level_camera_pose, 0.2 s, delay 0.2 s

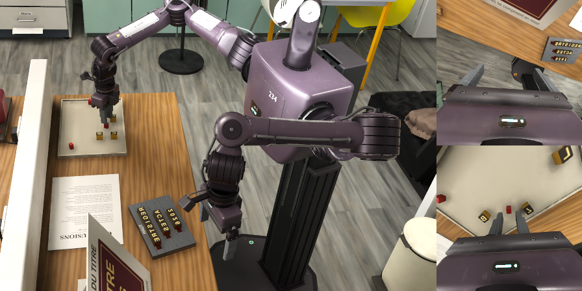R -286 1154 1488, 0 100 0, 38 0 92, 27. L 85 903 765, 0 100 0, -46 0 89, 110. Base. Camera 2029, 6 64 77, 99 -10 0
R429788622500600500538500592027 L521726441500600500454500589110 B500500500

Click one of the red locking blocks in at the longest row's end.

R429788621
